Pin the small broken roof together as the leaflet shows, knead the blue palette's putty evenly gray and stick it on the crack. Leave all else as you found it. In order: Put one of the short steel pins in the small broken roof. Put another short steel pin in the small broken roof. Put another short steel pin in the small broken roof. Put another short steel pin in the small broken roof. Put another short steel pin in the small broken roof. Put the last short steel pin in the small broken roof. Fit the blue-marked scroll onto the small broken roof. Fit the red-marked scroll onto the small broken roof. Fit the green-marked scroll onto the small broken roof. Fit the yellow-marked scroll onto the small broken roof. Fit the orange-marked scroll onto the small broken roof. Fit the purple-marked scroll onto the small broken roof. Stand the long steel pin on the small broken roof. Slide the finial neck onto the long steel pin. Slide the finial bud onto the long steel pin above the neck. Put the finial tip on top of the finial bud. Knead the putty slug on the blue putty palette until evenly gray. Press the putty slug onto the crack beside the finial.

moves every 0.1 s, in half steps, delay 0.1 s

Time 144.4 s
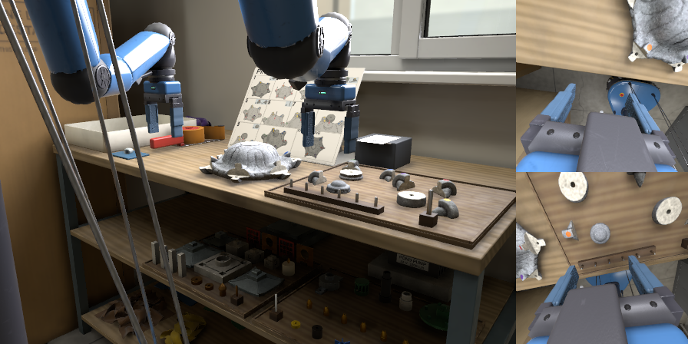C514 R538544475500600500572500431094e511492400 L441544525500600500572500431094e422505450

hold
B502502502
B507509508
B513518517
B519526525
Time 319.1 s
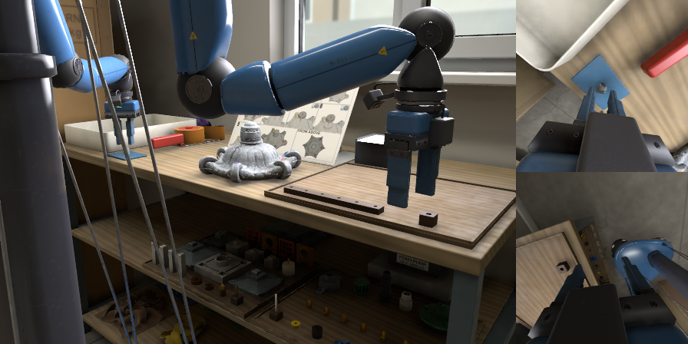C514 R559549406500600500426500433071e482508422 L397560586500600501600500496012e388501506

L500512500
L500526500
L500534500
L500538502
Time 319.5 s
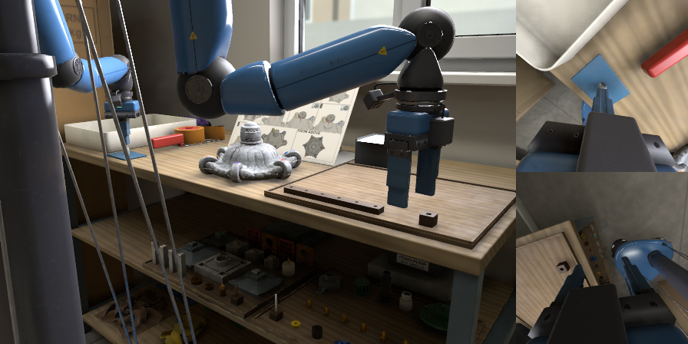C514 R559549406500600500426500433071e482508422 L397563585500600500600500496000e388501506

L500538500
L500540496
L499538494
L499530494496500500530
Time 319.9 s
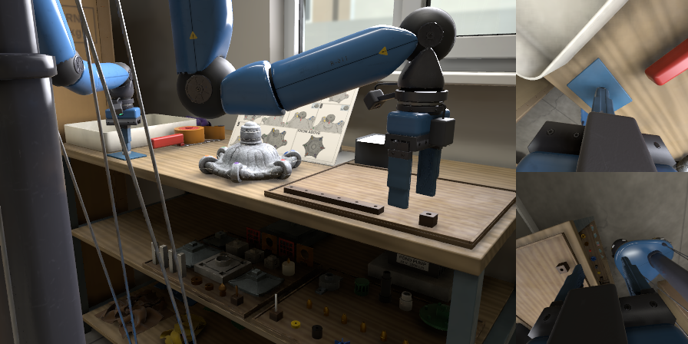C514 R559550406500600500426500433071e482508422 L397567587500600502600500496000e388500507

L499514494
L499498494496506500540
L498486496498536500540
L498478496500568500532
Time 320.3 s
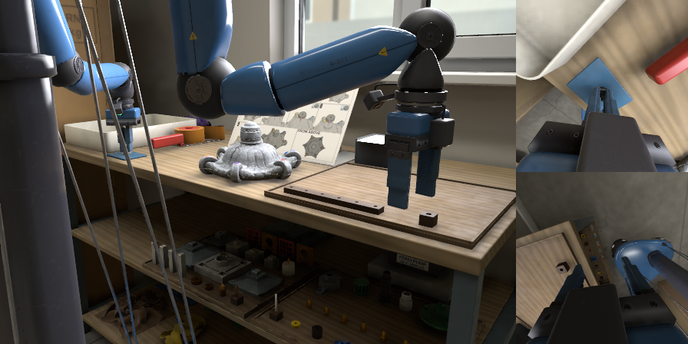C514 R559550406500600500426500433071e482508422 L397567586500600500600500494018e388500507

L500478496500590500500
L500486498500604502500
L500494500500612502500
L500500502500612500500
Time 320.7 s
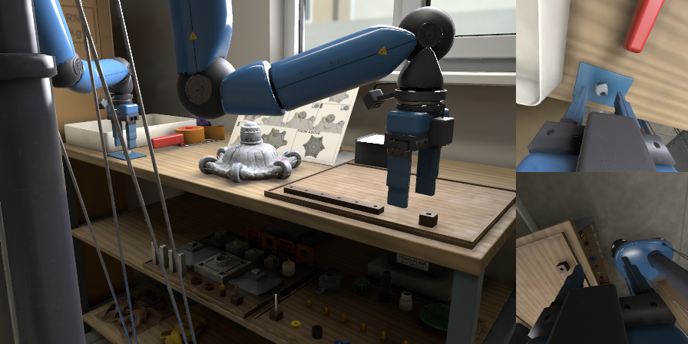C514 R559549406500600500426500433071e482508422 L397563585500600500576500435050e388501506

L500500502500608500500
L500500500500598500500
L500500500500560500500
hold
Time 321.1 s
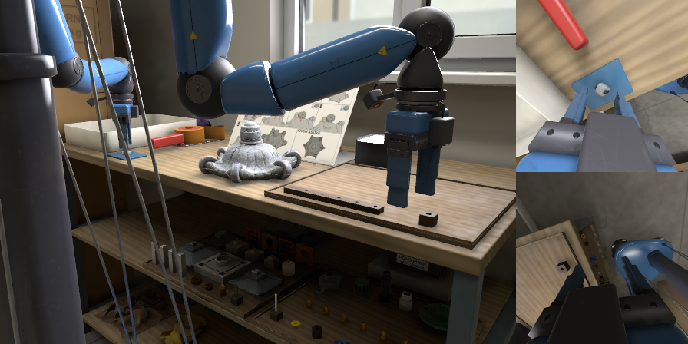C514 R559549406500600500426500433071e482508422 L397563586500600500505500400050e388501506

hold
hold
L500500498500532500500
L502502498500560500497
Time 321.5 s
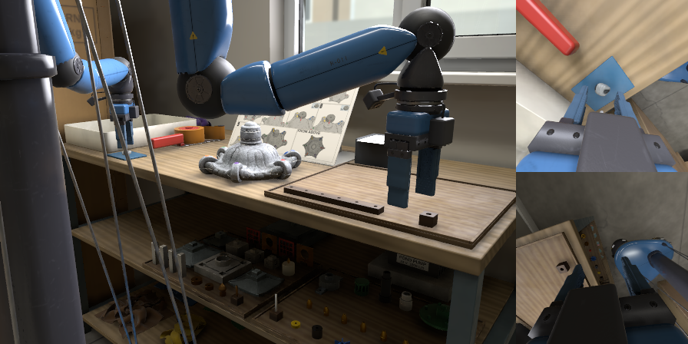C514 R559549406500600500426500433071e482508422 L397563586500600500496500400050e388500506

L502512498500552500500
L502524500500530500500
L500526500500514500500
L500520500500504500460
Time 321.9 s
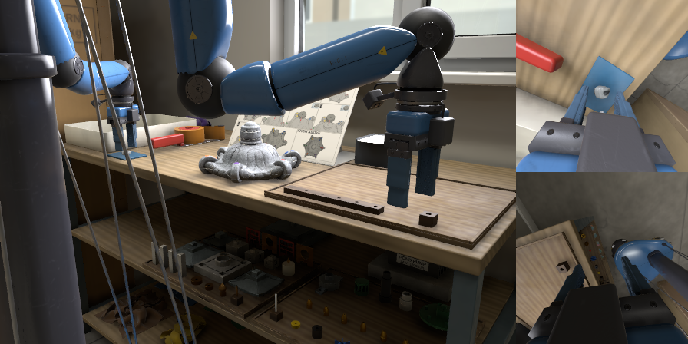C514 R559549406500600500426500433071e482508422 L397566585500600500461500408047e388500506

L500510498500500500460
L500502500500500500466
hold
hold
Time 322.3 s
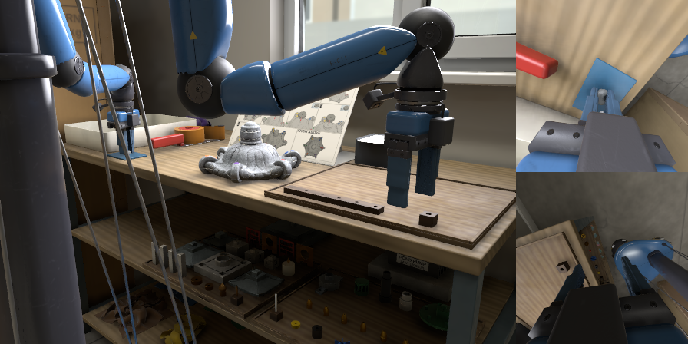C514 R559549406500600500426500433071e482508422 L397569586500600500459500409013e388500507

hold
L500502500500500500540
L500502500
L500500500500496500500
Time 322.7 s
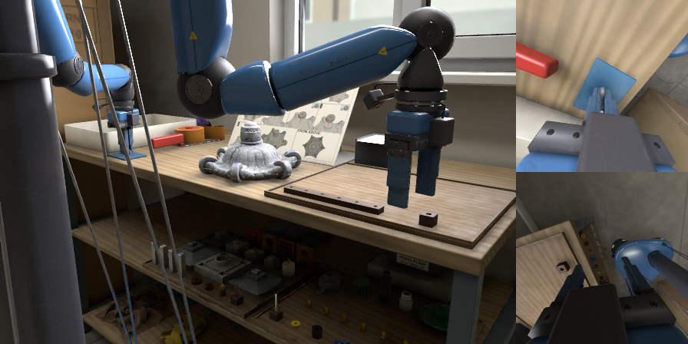C514 R559549406500600500426500433071e482508422 L397569586500600500459500409009e388500507

L500502500500478500500
L500500500500456500500
L500500500500426500500
L500500498500402500500
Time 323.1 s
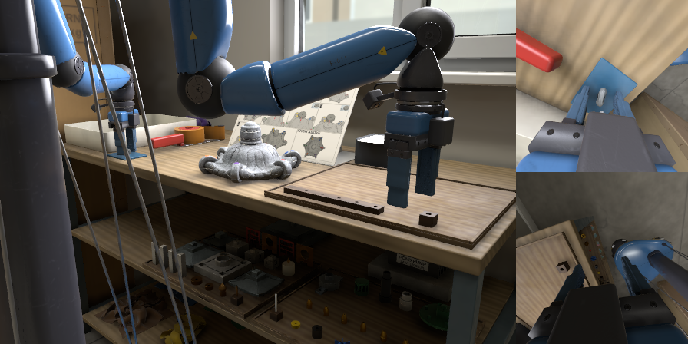C514 R559549406500600500426500433071e482508422 L397569586500600500476500403050e388500507

L500498498500392500500
L500498500500390500461
L500500502500390500500
L500502500500396500500
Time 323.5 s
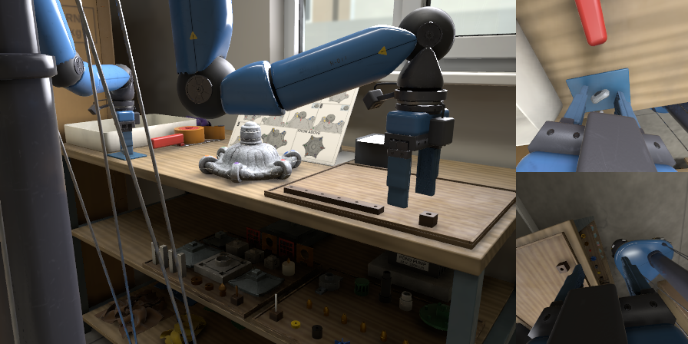C514 R559549406500600500426500433071e482508422 L397569585500600500553500415050e388500507

L498502500500424500500
L498500500500458500500
L500500500500482500500
hold
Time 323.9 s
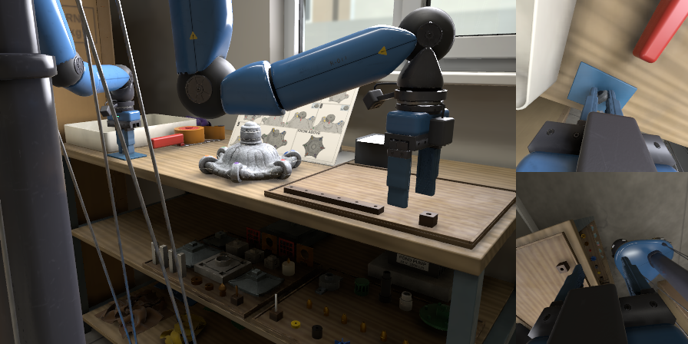C514 R559549406500600500426500433071e482508422 L397569586500600500591500458017e388500507

L500502498500500500500
L500502498500500500511
L500500500
L500498500
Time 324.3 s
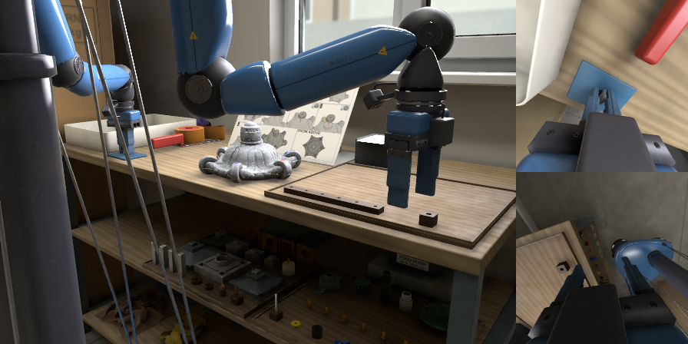C514 R559549406500600500426500433071e482508422 L397569585500600500592500460015e388500507

L500496500
L500494500
L500484500
L500472500500500500474
